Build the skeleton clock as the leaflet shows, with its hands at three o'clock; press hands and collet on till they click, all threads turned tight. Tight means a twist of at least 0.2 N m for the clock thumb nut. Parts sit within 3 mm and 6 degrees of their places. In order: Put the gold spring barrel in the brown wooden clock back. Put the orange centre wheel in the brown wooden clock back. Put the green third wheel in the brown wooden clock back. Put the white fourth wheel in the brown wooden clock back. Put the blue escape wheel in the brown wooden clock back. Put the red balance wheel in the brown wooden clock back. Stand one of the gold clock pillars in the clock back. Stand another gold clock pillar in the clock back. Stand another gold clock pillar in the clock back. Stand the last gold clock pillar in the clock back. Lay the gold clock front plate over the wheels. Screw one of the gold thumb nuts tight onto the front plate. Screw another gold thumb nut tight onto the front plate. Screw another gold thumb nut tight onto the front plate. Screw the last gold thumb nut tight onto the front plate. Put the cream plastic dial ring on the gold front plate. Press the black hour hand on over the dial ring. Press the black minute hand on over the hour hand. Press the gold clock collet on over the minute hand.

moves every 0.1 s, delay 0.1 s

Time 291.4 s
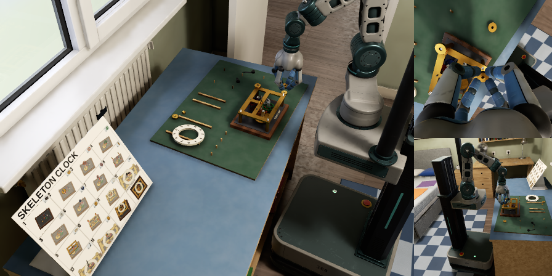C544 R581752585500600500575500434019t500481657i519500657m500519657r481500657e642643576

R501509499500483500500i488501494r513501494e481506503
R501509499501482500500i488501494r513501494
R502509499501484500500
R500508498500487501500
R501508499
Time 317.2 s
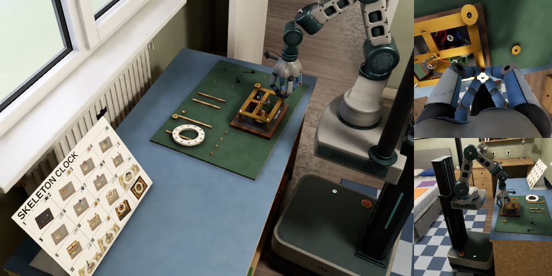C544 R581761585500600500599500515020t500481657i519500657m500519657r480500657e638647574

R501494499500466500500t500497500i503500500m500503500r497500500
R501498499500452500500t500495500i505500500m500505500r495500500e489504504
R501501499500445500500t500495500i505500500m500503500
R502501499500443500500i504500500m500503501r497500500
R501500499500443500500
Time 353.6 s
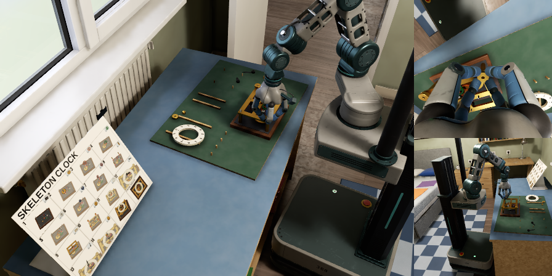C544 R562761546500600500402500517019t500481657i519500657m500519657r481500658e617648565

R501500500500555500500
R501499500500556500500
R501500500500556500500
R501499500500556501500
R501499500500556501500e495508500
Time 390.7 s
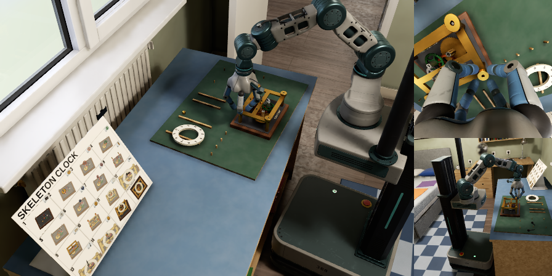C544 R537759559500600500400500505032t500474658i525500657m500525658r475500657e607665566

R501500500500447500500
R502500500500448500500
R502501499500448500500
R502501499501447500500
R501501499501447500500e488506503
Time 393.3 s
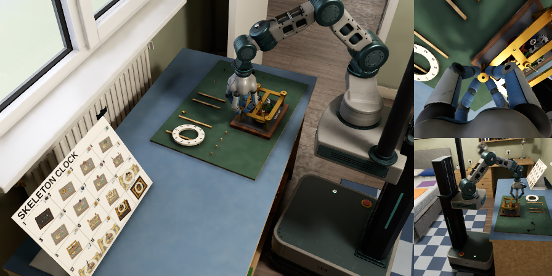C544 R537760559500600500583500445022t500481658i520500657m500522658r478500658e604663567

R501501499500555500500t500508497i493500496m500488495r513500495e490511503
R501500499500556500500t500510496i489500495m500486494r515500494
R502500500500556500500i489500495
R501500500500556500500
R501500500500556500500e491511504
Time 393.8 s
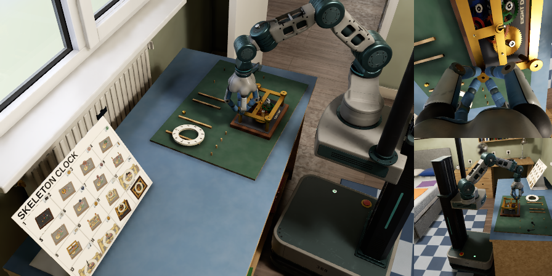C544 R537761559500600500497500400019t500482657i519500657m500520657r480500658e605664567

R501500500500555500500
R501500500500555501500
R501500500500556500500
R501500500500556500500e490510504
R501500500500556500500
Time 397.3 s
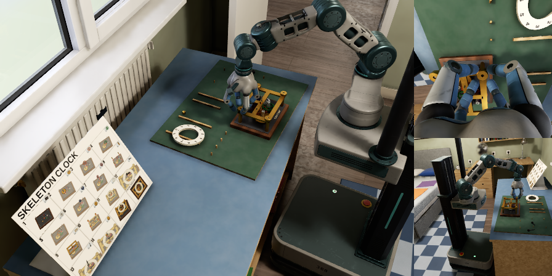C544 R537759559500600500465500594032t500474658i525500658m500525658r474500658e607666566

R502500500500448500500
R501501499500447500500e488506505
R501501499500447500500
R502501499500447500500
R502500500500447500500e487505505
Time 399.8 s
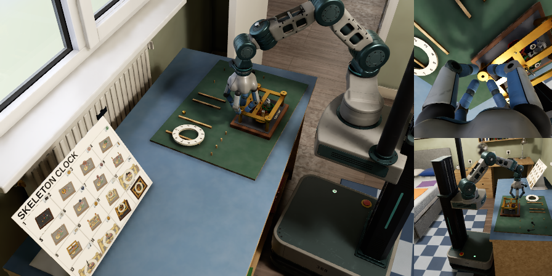C544 R537759559500600500592499462032t500474658i526500657m500525658r474500658e605662567

R502505500500485500500
R501505499t500506500i495500500m500495500r506500500
R501502499500502501500t500506500i495500500m500495500r506500500
R501501500500524501500t500501500i495500500m500495500r501500499
R502500500500544500500i497500500m500499500e491510504
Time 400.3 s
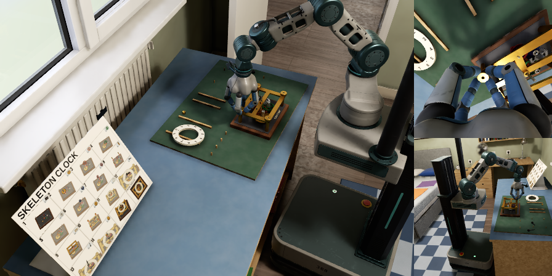C544 R537761559500600500595500468021t500481658i520500658m500521658r480500659e604662567

R502501500500554500500t500505497i496500497m500494497r507500496
R501501499500555500500t500508496i492500495m500490494r513500494
R501501499500555500500t500510496i489500494m500486493r516500493e489510503
R501500500500556500500t500509496
R502500500500556500500i488500495r514500494
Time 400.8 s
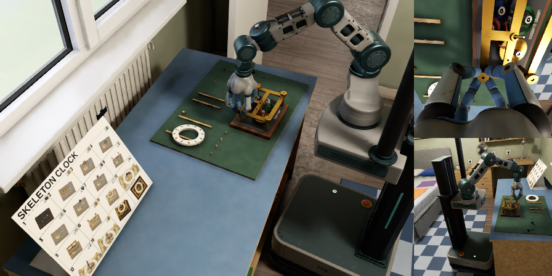C544 R537761559500600500527500404019t500482657i519500657m500520658r481500657e605664567

R501500500500555500500e490509504
R501500500500555500500
R501500500500556500500
R501500500500556500500e490510503
R501500500500556500500
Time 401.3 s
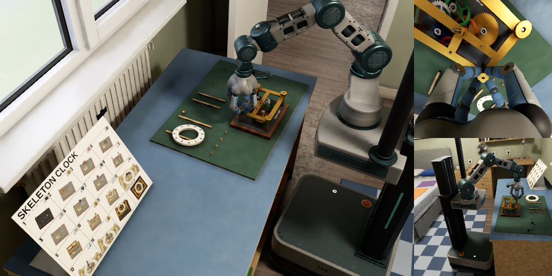C544 R537761559500600500432500426019t500482657i519500657m500520658r481500658e606664567

R501500500500556500500
R501500500500556500500e490509504
R501500500500556500500
R501500500500555500500
R501500501500555500500e491512504
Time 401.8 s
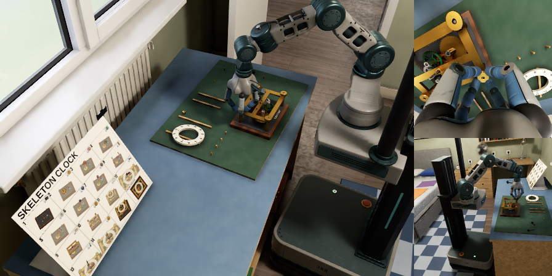C544 R537761559500600500402500519019t500482657i519500657m500520658r481500658e606666566

R501500501500556501500
R501500501500556501500
R501500501500556500500
R501500501500556500500e490510505
R502500501500556500500
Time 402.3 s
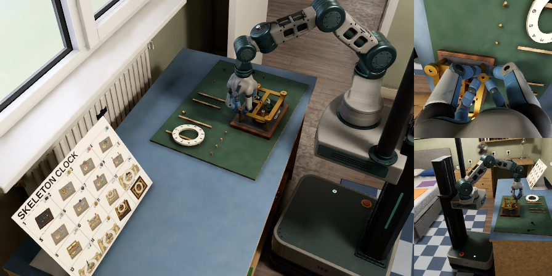C544 R537761559501600500464500593019t500482657i519500657m500519657r481500658e606667566

R502499501500556501500
R502500501500556500500e491512504
R502500501501556500500
R502500501501555500500
R502500500500555500500
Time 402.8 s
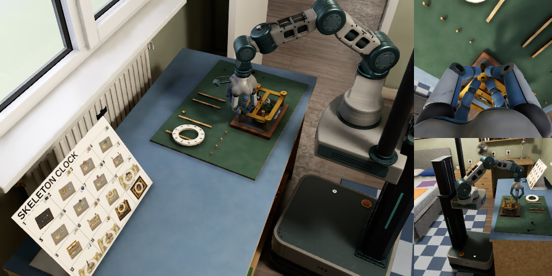C544 R536761559501600500561499579019t500482657i519500657m500519657r481500658e607669565

R502499500500552501500e491512504
R502499500500533500500
R502499500500513500500
R502500500t500507497i490500495m499489495r512500495
Rt500506497i492500495m499490495r511500495
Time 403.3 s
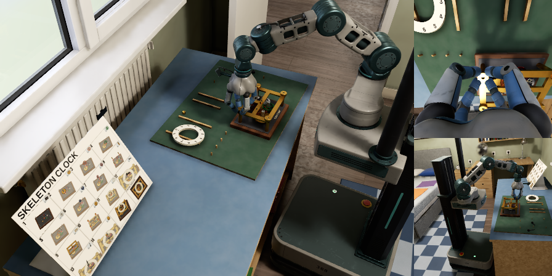C544 R536761559501600500595499530019t500482657i518500657m500519658r481500658e607670565

R502499500500498500500t500505498i493500496m499492496r509500496
R502497500500492500500t500502499i498500499m500497499r503500499
R502495500500482501500t500499500i501500500m500501500r499500500
R502495500500467501500t500497500i503500501m500503500r497500500
R502497500501454500500t500495499i505500500m500505499r495500499
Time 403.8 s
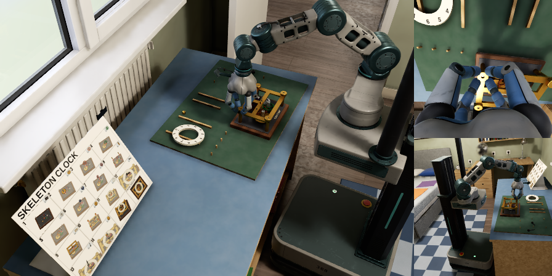C544 R536760559500600500588500548022t500480658i520500657m500521658r479500659e608670565

R502500499501448500500t500494500i506500500m500506500r495500499e488505504
R502501499500447500500t500496500m500503500r497500499
R503501499500447500500
R502501500500447500500i501500500e487505506
R501500500500448500500
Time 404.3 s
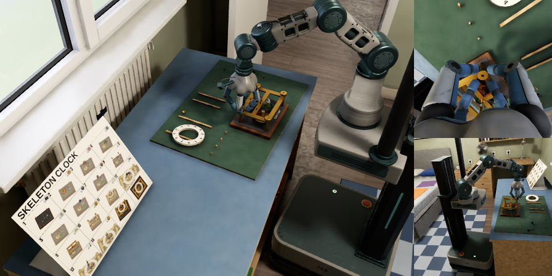C544 R537759559500600500513500599032t500474658i525500657m500525658r474500658e607667565

R502500499500448500500
R502501499500447500500e487505505
R502501499500447500500
R502501500500447500500
R501501500500447500500e488507505
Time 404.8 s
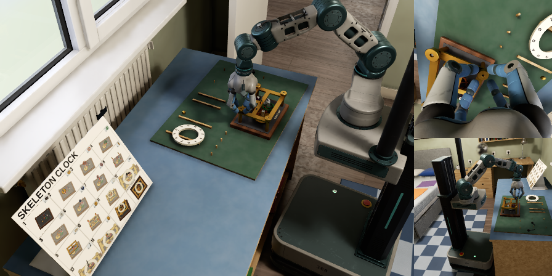C544 R537759559500600500426500567032t500474658i526500657m500525658r474500657e607666566

R501500499500447500500
R502500499500447500500
R501500499500447500500
R502501500500448500500e488507505
R502500499500448500500
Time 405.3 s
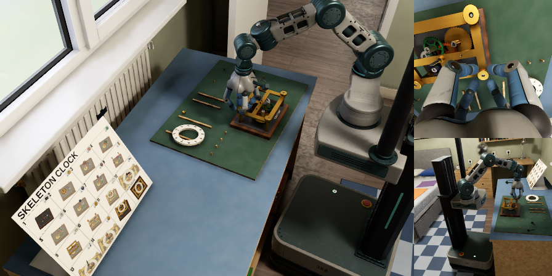C544 R536759559500600499403500476032t500474658i526500657m500525658r474500657e606665567

R502501499501447500500
R501501499501447500500
R502501500500447500500e489505505
R502500500500447500500
R502501499500447500500
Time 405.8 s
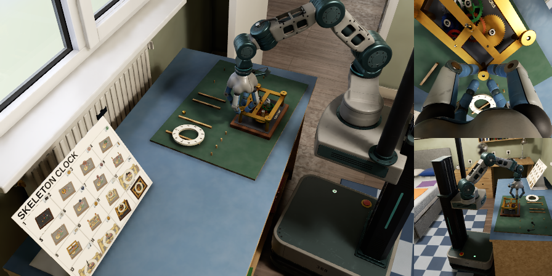C544 R537759560500600500465500406032t500474658i526500657m500525658r474500657e606664567

R501501499500448500500e489506504
R501500500500448501500
R502500500500447501500
R502501499500447500500
R501500499500447500500e488507504
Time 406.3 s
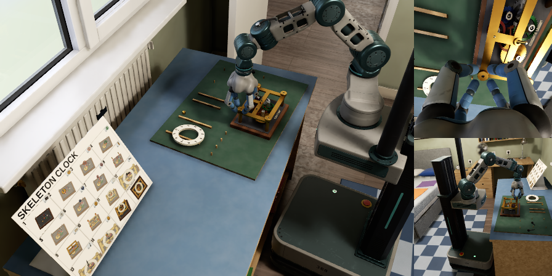C544 R537759559500600500557500418032t500474658i526500657m500525658r474500657e605663567

R501500499500451500500
R502501500500469500500
R502501499500488500500
hold
hold
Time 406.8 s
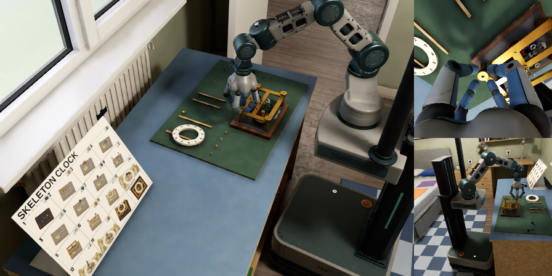C544 R537759559501600499593499463032t500474658i526500657m500525658r474500657e605662567

R501504500500493500500t500505500i495500500m500495500r505500500
R501506500500486500500
Rt500505500m500495500r505500500
R501502499501501501500t500505500i495500500m500495500r505500500
R502501499501523501500t500505500i495500500m500494500r501500500
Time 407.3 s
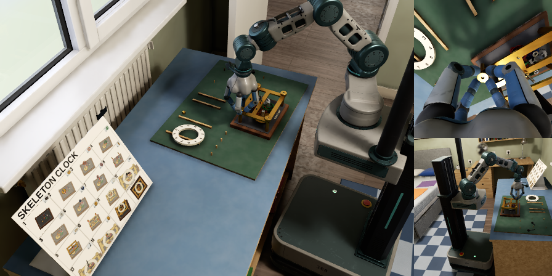C544 R537761559501600500596499474023t500479658i521500657m500521658r478500658e604663567

R502501499500544500500t500501500i495500500m500499500e491511503
R502501500500554500500t500503498i497500498m500495497r504500498
R502501500500555500500t500506497i493500496m500491495r510500496
R501501499500555500500t500509496i489500494m500486493r515500494
R501500499500556500500r514500494e490509504
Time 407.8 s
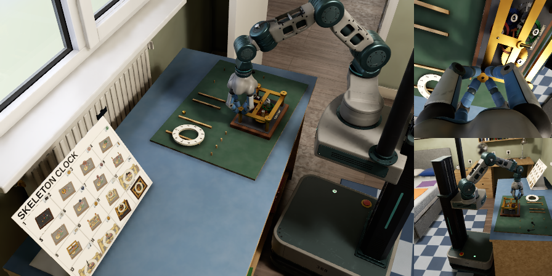C544 R537761559500600500547500411019t500481658i519500657m500520658r480500658e605663567

R501500499500556500500t500508496
R501500500500556500500
R501500500500556500500e491509504
R501500500500556500500i489500494m500486493r512500494
R501500500500555500500
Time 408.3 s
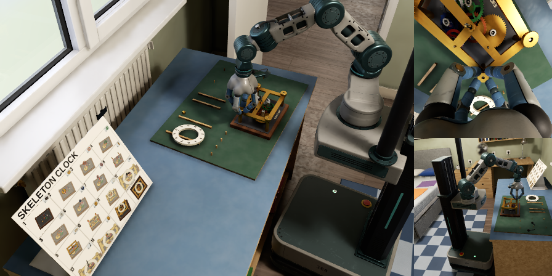C544 R537761559500600500449500414019t500482657i519500657m500520658r481500658e605664567

R501500500500555500500e491509504
R501500500500556501500
R501500500500556501500e491511503
R501500500500556500500
R501500500500556500500
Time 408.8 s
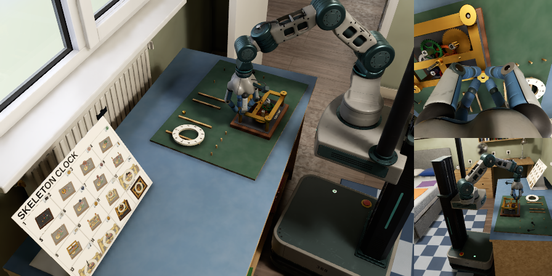C544 R537761559500600500400500498019t500482657i519500657m500519658r481500657e606666566

R501500501500556500500e490511504
R501500501500556500500
R501500501500555500500
R501500501500555500500
R502500501500556501500e492511504
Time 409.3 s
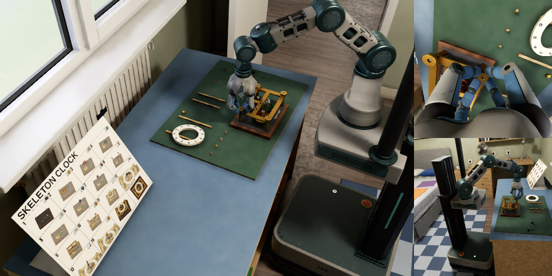C544 R537761559501600500446500584019t500482657i518500657m500519657r481500657e606667566

R502500501500556501500
R502499501500556500500
R502500501500556500500e491512504
R502500500501556500500
R502499500501556500500
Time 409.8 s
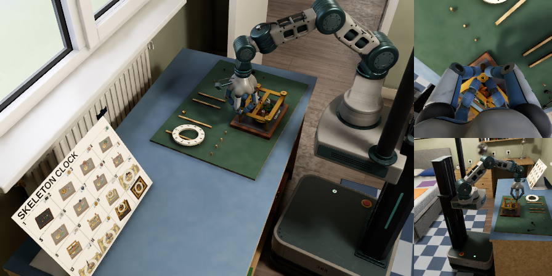C544 R536761559500600500544500590019t500482657i518500657m500519657r481500658e607669565

R502500500500555500500
R503499500500552501500
R502499500500533501500e492511504
R502499500500513500500
hold
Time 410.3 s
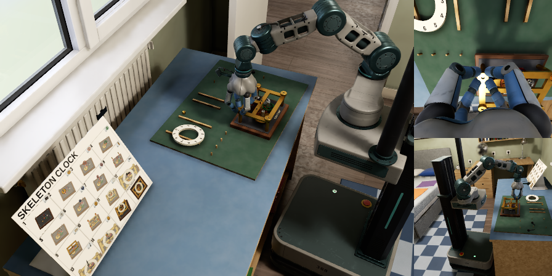C544 R536761559500600500595500531019t500482657i518500657m500519657r480500657e608670565

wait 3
R503499500
hold
R503498500
hold
hold
R503496500500492500500t500504498i495500498m500494497r507500497
R503493500500481500500t500501500i499500500m500501500r499500500
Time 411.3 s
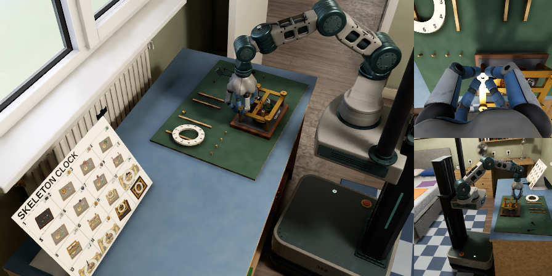C544 R537761559500600500595500532019t500481657i518500657m500519657r480500657e608670565

R503493500500465500500t500498500i502500500m500502500r498500500
R503495500500452500500t500496500i504500500m500504500r496500500
R502501499500445500500t500494500i506500500m500506500r495500500
R501502499500443500500e488507505
R502501499500443500500
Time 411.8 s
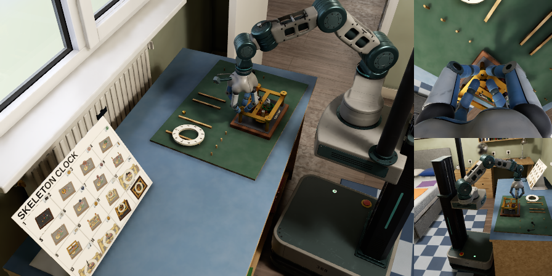C544 R537759559501600500546500589028t500476658i523500657m500524657r476500658e608667566

R502500500500444500500i502500501m500501500
R502500500500444500500
R502501499500444500500e489505505
R502501499500444500500
R502501500500444500500
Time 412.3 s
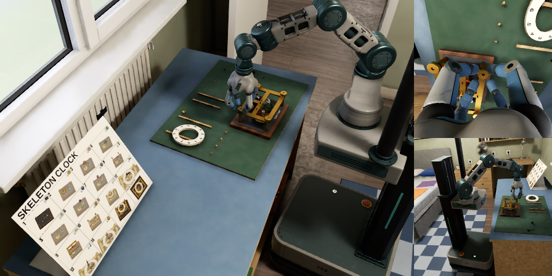C544 R537759559500600500447500585032t500475658i525500658m500525657r475500658e607666566

R501500500500443500500e488505505
R501500499500443500500
R502501499500444500500
R501501499500444500500e488505505
R501500500500444500500
